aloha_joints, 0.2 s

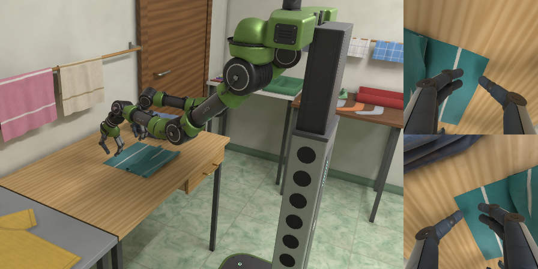R joints -12 40 54 -17 -59 -148, 753 -98 854, -1 5 -100, -97 26 2, 26, tips 0 -22 146, 12 21 147, -12 22 147. L joints -11 39 56 -17 -59 -149, 749 111 852, -1 -5 -100, 96 26 -2, 27, tips 0 22 145, 12 -21 146, -12 -22 147. Torso joints 611. Base. Camera -284 1256 1631, 41 -82 -41, -88 -47 5
[-0.194, 0.681, 0.980, -0.292, -1.036, -2.595, 0.21, 0.000, 0.022, 0.145, 0.012, -0.021, 0.146, -0.012, -0.022, 0.147, -0.212, 0.702, 0.946, -0.298, -1.025, -2.579, 0.21, 0.000, -0.022, 0.146, 0.012, 0.021, 0.147, -0.012, 0.022, 0.147, 0.611, 0.000, 0.000, 0.000]

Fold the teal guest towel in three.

[-0.201, 0.697, 0.948, -0.307, -1.008, -2.645, 0.21, 0.000, 0.023, 0.145, 0.012, -0.022, 0.146, -0.012, -0.021, 0.146, -0.219, 0.720, 0.907, -0.314, -0.993, -2.627, 0.21, 0.000, -0.022, 0.146, 0.012, 0.021, 0.147, -0.012, 0.022, 0.147, 0.611, 0.000, 0.000, 0.000]
